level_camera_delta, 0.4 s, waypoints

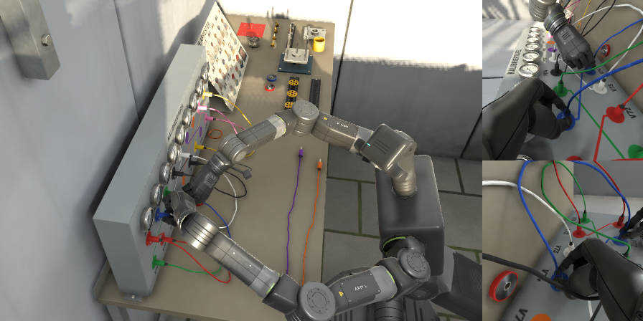R -176 1106 936, -74 65 16, -15 7 -99, 1, tips 17 35 124, 17 58 126, 7 45 63, -10 43 55, -22 42 51. L -204 991 777, -72 65 24, -20 14 -97, 1, tips 16 -36 124, 17 -58 126, 6 -45 62, -10 -43 56, -22 -42 51. Base. Camera 1182, 0 71 71, 100 0 0

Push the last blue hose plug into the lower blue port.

R482502511500501500499t503535482i506465480m500500500r500500500l500500500 L480504499500499501499t504465483i506535480m500500500r500500500l500500500 B500500500
